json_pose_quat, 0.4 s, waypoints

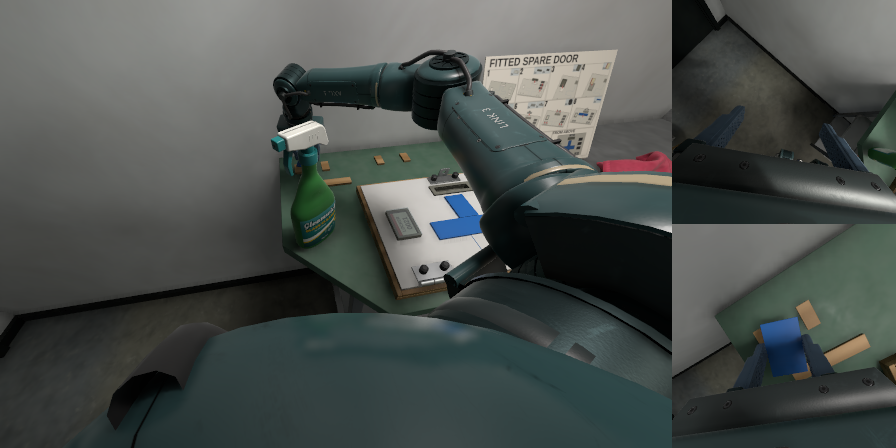R 635 -267 49, 20 -16 -97, -62 -79 0, 49. L 396 302 309, 46 7 -88, 14 -99 -1, 105. Base. Head -31 49. Camera 96 -40 418, 56 -34 -76, -52 -86 0
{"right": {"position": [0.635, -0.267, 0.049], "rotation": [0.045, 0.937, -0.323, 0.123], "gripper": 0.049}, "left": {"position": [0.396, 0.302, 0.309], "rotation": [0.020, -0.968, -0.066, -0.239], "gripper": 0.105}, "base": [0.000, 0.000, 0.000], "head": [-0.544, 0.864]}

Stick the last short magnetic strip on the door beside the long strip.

{"right": {"position": [0.558, -0.303, 0.069], "rotation": [0.074, 0.838, -0.530, 0.109], "gripper": 0.036}}
